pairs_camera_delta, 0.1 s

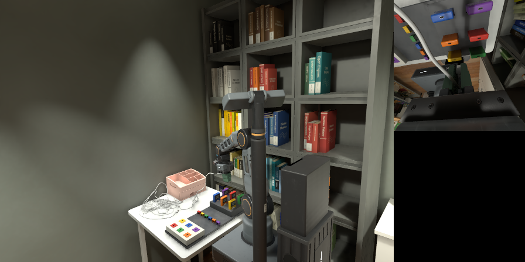R 186 296 1369, 16 98 7, 74 -17 65, 10. Base. Camera 762, -6 -98 -18

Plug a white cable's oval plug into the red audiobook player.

position x=+31 y=+10 z=+21 rotation rx=-1.2 ry=+0.3 rz=-1.0 grip=-9 | base forward=+0 left=+0 turn_left=+0.0
